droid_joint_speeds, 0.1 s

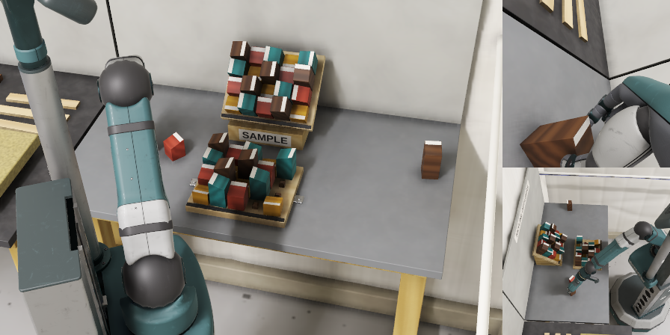R joints -86 35 97 7 -30, 113 638 80, 31 11 -94, -33 95 0, 22, tips 16 20 124, 15 71 125, 7 44 68. Torso joints 590. Base. Camera 52 -913 1270, 16 73 -66, 97 -25 -4

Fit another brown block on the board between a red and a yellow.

[0.04, -0.13, -0.17, 0.47, 0.40, 0.92, 0.000, 0.000, 0.000, 0.000, 0.000, 0.000, 0.000, -0.004, -0.010, 0.000, 0.000, 0.000, 0.00]
